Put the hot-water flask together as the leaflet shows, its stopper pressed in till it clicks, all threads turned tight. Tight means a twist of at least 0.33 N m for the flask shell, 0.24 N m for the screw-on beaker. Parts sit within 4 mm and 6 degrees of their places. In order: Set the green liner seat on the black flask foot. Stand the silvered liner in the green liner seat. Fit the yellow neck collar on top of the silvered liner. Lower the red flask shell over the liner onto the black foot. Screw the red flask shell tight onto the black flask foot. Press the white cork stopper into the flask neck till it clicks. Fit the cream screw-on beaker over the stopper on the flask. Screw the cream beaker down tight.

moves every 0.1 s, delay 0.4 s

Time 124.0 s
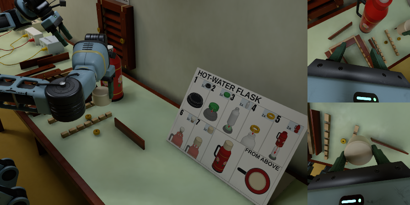C532 R448650499500600500598500482071e439606419 L404621560550587501501500400070e332610611

R516476526501450499500e499483530
R515474526501450499500
R515473526501451498500
R513471526501451498500
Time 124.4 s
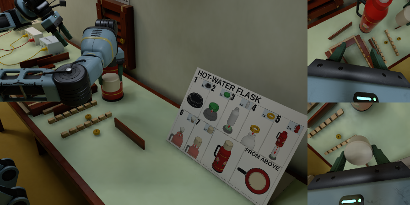C532 R455641510500600500585500552071e441602433 L404621560550587501501500400070e332610611

R511470527501451498500
R506469530501452498500
R499469533501454498500
R488472535501456498500
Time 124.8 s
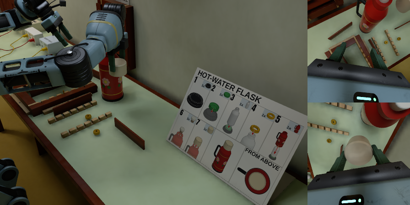C532 R462629522500600500528500596071e440595447 L404621560550587501501500400070e332610611

R478476535501459499500
R470484531500466499500
R469491525500474499500e488489518
R476500517500484500500e493493509
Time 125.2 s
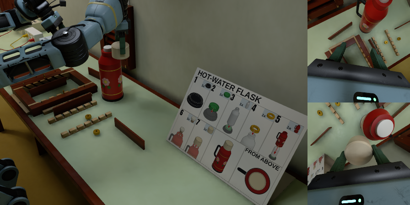C532 R463616535500600500460500592071e435586464 L404621560550587500501500400070e332610611

R486505510501492500500e498498502
R494506504
R499501501500499500500
R500499500
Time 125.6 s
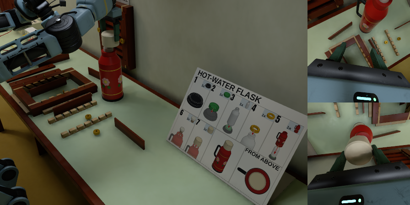C532 R450610547501600500423501564071e428581477 L404620560550586500501500400070e332610611

hold
hold
hold
R501500499
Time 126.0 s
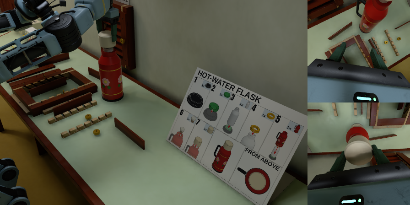C532 R448612549500600500420500560071e427580477 L404620560550587500501500400070e333610611

hold
hold
hold
R501510499499500500500
R501519498498500500500
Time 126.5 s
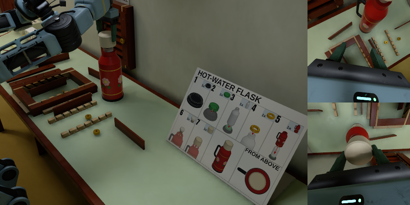C532 R448612549500600500420500561071e427580477 L404621560550587500501500400070e333610611

R501521498498500500500
R500518500
R500515500
R500511500
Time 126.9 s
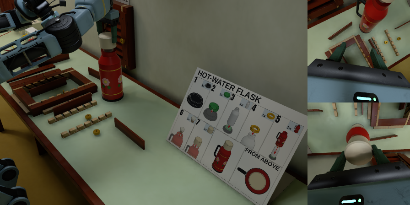C532 R448615548500600499420501561071e427581477 L404621560550586500501500400070e333610611

hold
R500504500
hold
hold
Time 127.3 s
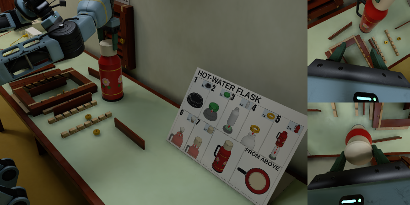C532 R449622548501600497420502560071e429585476 L404621560550587500501500400070e333610611

R501505500500513501500
R501505500500528501500
R501505500500541501500
R501505500500550501500
R501505500500554501500
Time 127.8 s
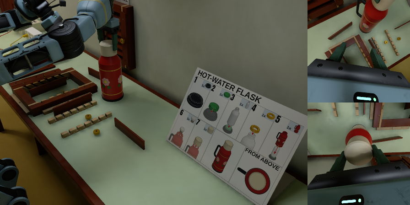C532 R448622548501600497422503562071e429585476 L404621560550586500501500400070e333610611

R501505500500555501500
R501505500500554501500
R501505500500554501500
R501505500500555501500
